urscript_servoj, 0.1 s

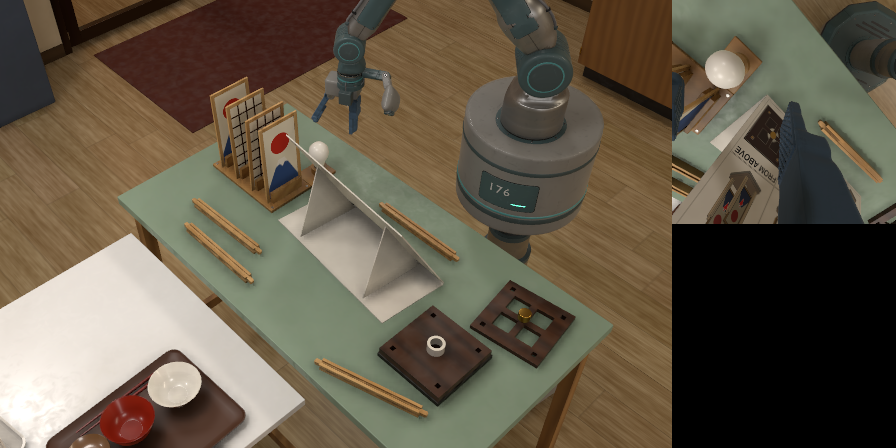R joints 70 29 122 0 30 -76, 187 -421 188, 0 1 -100, -11 99 1, 82. Torso joints 282. Base. Camera 1639 244 1467, -63 -31 -71, -43 90 -1
servoj([1.2159, 0.5020, 2.1251, 0.0006, 0.5214, -1.3291])
rq_move(22)
set_torso([0.282])
set_base([0.000, 0.000, 0.0000])

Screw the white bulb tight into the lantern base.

servoj([1.2356, 0.5804, 2.0564, -0.0013, 0.5129, -1.3647])
rq_move(54)
set_base([0.000, 0.000, 0.0001])
